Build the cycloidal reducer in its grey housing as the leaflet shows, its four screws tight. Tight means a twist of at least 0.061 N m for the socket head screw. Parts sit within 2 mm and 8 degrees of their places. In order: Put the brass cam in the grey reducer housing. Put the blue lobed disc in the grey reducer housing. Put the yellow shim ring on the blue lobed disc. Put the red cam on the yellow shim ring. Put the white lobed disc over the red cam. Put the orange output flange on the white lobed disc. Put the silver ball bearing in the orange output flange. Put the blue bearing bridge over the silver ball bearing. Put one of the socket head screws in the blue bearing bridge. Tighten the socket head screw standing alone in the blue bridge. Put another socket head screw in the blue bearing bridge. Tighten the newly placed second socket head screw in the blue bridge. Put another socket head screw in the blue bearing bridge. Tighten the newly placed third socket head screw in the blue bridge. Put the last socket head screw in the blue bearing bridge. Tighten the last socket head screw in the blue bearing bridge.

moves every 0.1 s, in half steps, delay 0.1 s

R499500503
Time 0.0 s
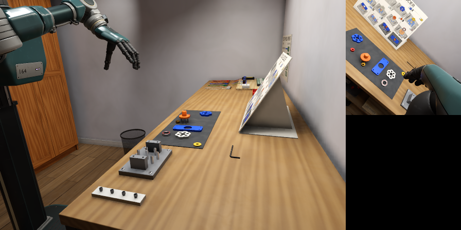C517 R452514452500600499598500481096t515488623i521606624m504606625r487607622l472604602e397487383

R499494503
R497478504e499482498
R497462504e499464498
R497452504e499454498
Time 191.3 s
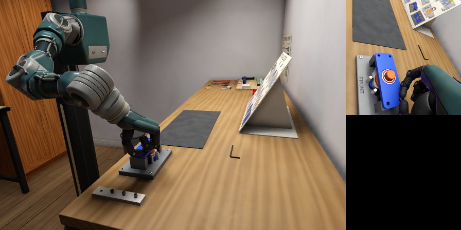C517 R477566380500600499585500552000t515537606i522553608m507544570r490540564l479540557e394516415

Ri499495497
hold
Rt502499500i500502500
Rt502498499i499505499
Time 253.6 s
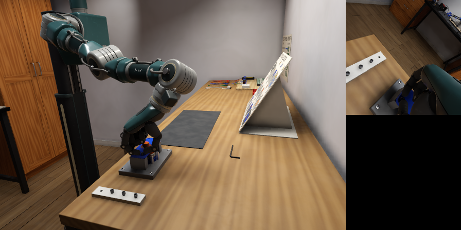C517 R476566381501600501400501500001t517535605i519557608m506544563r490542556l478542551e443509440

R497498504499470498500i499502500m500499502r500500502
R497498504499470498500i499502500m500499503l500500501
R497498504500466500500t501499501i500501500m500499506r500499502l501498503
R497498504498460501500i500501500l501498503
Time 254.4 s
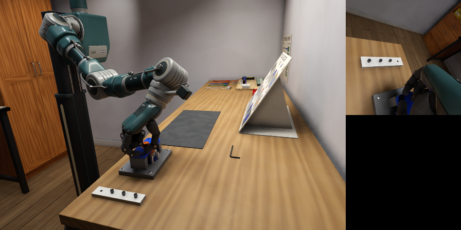C517 R476566381500600501414501450002t517534606i518560608m506543570r490541561l478540556e435529448

R498498501500474500500m500500502r500500502l500500501
R498498501500490500500m500500502l501500501
R501498502m500500502
Rm500501502r500499501l501499501
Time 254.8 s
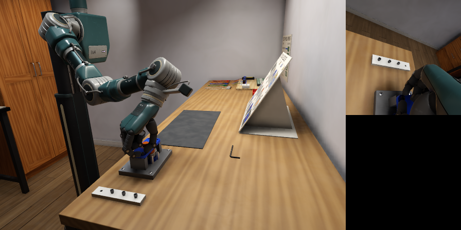C517 R476566381500600501426501433002t517534606i518560608m506543572r490541564l478540559e430534450

hold
R499498503r500499501
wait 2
Rt500504500i500495500
hold
Ri501495500
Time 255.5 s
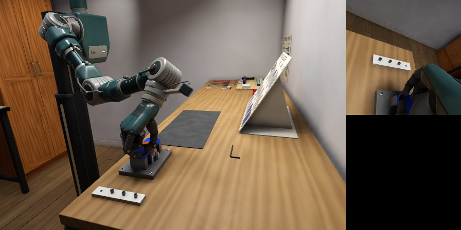C517 R476566381501600501426501433001t518535606i518559608m506544574r490540566l479539560e431533450

Ri500500499
Rt500499499i500498498
Rt501501498i501495497m500500498r500500498l500501498
R499500503t501504497i502492496m500500497r500500497l501500497
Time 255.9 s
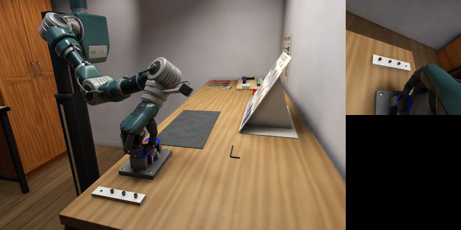C517 R476566381501600501426501433000t518537606i518557608m506544574r490540566l479539559e431533450

R499502503i501493497m500500497r500500497l501500497
Rt500505498i501493497m500500497r500500497l501500497
Rm500500497r500500497
R499504503m500500497r500500497l500500498
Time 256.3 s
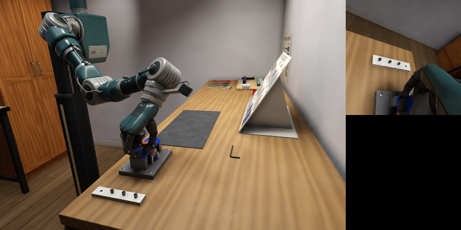C517 R476566381501600501426501433000t518537605i519556608m507544570r490540561l479539556e431533449

Rm500500497r500501497l500500498
R499502503
Rm500500497r500501498l500501498
hold
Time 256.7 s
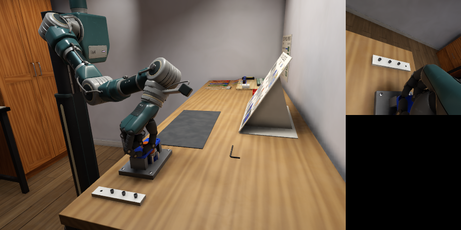C517 R476566381501600501426501433000t518537605i519556608m507544567r490541558l479539553e431533449

Rm500500497r500501498
hold
Rm500501498r500501499l500501499
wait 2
R497502504500510500500
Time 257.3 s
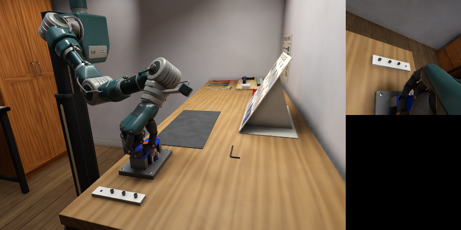C517 R476566381501600501426501433000t518537605i519556608m507545562r490542556l478541551e431533449

R497502504500528500500
R497502504500542500500
R498502505500548500500
R498502505501546502500
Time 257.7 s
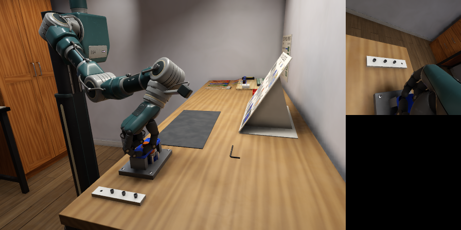C517 R476566381501600500415501447000t517537605i519556608m507545562r490542556l478541551e434529449

R498502505501538502500
R498502505500534500500
R497502504500532500500
R497502504500530500500
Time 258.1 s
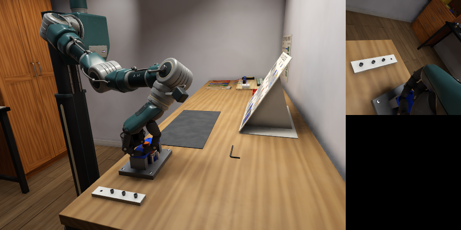C517 R476566381501600500403501475000t517537605i519556608m507545562r490542556l478541551e440520445

R496500504500530500500
R496502506500530500500
R496502506500522500500t503505498i501494497r499501499l500501500
R496502504500510500500
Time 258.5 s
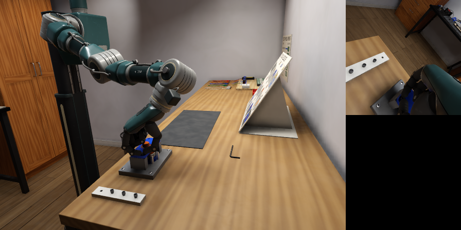C517 R476566381501600500400501497000t516537605i519556608m507545562r490542556l478541551e443510441

hold
hold
R497498504t502505498
Rt501502499i500498499
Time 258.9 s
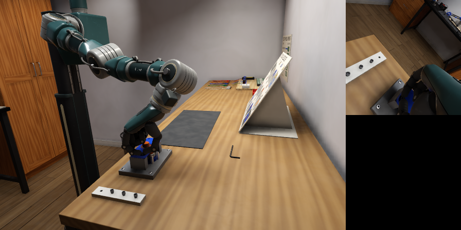C517 R476566381501600500400501502000t517537605i519555608m507545562r490543556l478542551e443507439

Rt500499500i500500499
Ri500501500
Rt500498500i500502500
Rt500498500
Rt500499500
Rt500501500
Rt500501500
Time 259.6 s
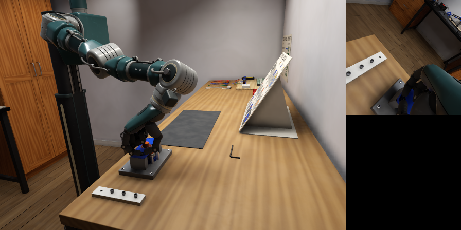C517 R476566380501600500400501502000t517536605i519557607m507545562r490543556l478542551e443507439

Ri500501500
hold
Ri500501501
hold
R496498504500492500500
R496498504500480500500
R496498504500472500500
R496498504499470498500
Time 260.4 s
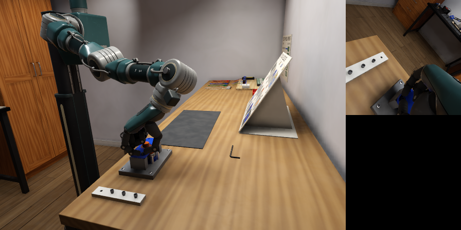C517 R476566381501600500400501495000t517536605i519558608m507545562r490543556l478542551e443511441

R496500504499472498500
R497500504500470500500i500501499m500500501r500499501l500499501
R496500502498464501500i500501500
R496500502498460501500r500500501l500500501
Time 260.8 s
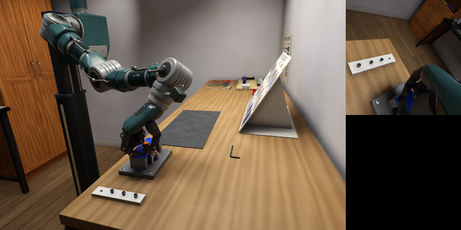C517 R476566381501600501404501473001t517536605i519558608m507545563r490543556l478542551e440521446

R499500503500458500500
R499500503500466500500
R499498503499482498500t500500501
hold
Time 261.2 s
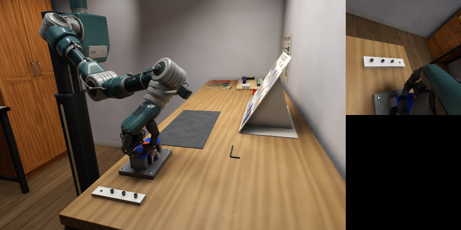C517 R475566381500600500416501446001t517536605i519559608m507545563r490542557l477542552e434530449

R499500503500500500500
Rt500499500m500499504r500498502l501498502
R499498503i499501500
Rr500500502l501499502
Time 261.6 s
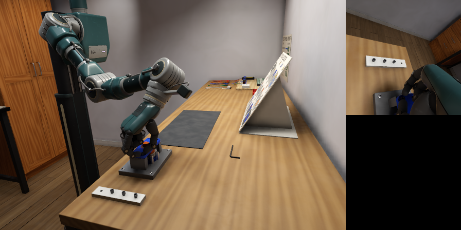C517 R476566381501600500417501444001t517535606i519559608m507544564r490542558l478541553e434531449

hold
Rr500500501
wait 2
Rt500504501i500495500m500500507r500499506l501499505
hold
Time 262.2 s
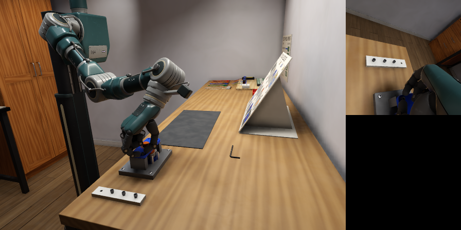C517 R476566381501600500417501444002t517535606i518560608m507544567r490541560l478540555e434530449

Ri500495500
Rt500498500i500499500
Rt501501498i501497498m500500499r500500499l500500499
R499502503t501502498m500500497r500500497l500500498
Rt501504498i501496498l500500497
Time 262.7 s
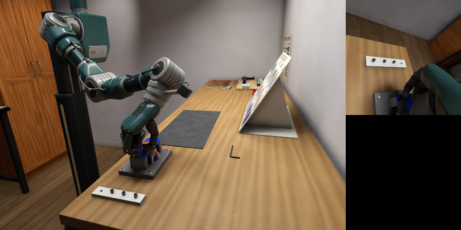C517 R476566381501600500417501445000t517536606i519556608m507544574r490540566l479539559e434530449

R499500503m500500497r500500497
Rm500500497r500500497l501501498
R499502503m500500497r500501498l501501498
Rm500500497r500501498l500501498
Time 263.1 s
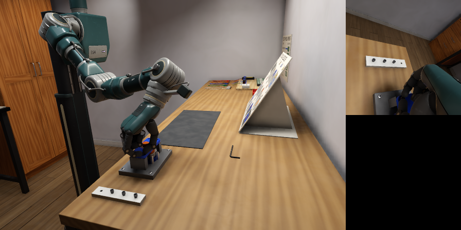C517 R476566381501600500417501445000t518537605i519556607m507544569r490540562l479540556e434530449

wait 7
R499500503
hold
hold
R499500503500508500500
R499502503500524500500
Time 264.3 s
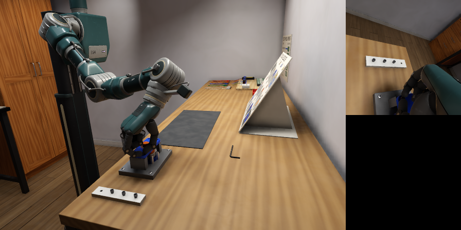C517 R476566381501600500417501445000t518537605i519556607m507544567r490541560l478541554e434530449

R499502503500538500500
R499500503500544500500
R499500503500540500500
R498502505500534500500t501504498i501495498m500500499r500501499l500500499
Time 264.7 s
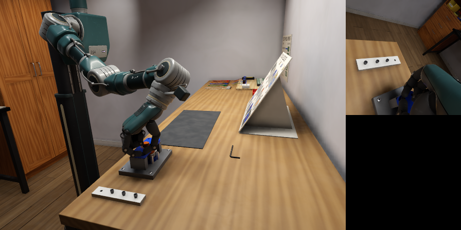C517 R476566381501600500406501466000t517537605i519556607m507544567r490541560l478541554e439523447

R498500505500530500500
R498500505500528500500t501506498i500494498m500501498r500501498l500501498
R497500504500528500500
R497500504500526500500
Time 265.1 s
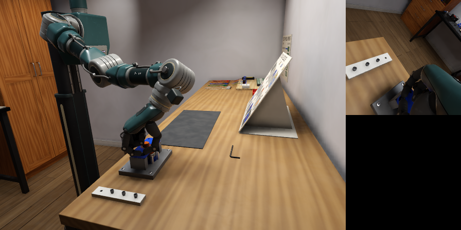C517 R476566380501600499401501489000t517537606i519555607m507544565r490542559l478541553e442514443

R497502504500516500500t502507497i501494497m500500498r500501498l500500499
hold
hold
hold
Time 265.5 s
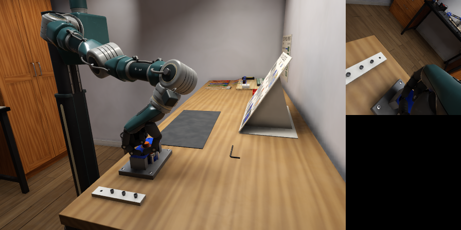C517 R476566380501600499400501502000t516537606i519555608m507545563r490543556l478541551e443507439

Rt501503498i501497498
Rt500499500i500499500
Ri500501500
Rt500498500i500502500
Rt500498500i499503500
hold
Rt500500501
Ri499502502
